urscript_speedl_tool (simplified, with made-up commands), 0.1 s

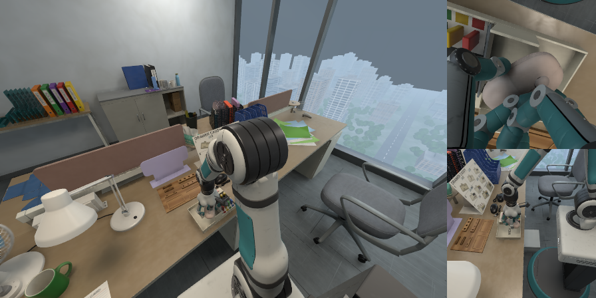R -72 718 442, 1 100 0, -100 1 -7, 58, tips 0 -33 146, -20 7 91, 23 32 147, -22 33 147, 14 4 117. Base. Camera 1550, 0 60 80, 100 0 0

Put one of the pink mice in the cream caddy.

speedl(in_tool([0.003, -0.002, 0.087, 0.01, 0.04, -0.02]), a=5)
rq_move(185)
set_thumb([0.000, 0.000, 0.000])
set_index([0.000, 0.000, 0.000])
set_middle([0.000, 0.000, 0.000])
set_ring([0.000, 0.000, 0.000])
set_little([0.000, 0.000, 0.000])
set_base([0.000, 0.000, 0.00])
